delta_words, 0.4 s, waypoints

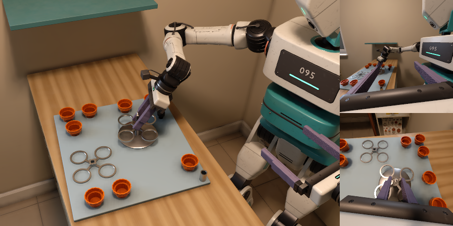R -70 827 891, -50 86 -6, -12 0 99, 33. L 330 618 613, -49 7 87, 86 -14 49, 128. Camera 901, 4 66 75, 100 -5 0

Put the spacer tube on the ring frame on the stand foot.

R right 28 up 73 near 24 ccw 7 tipright 1 L right 0 tipaway 0
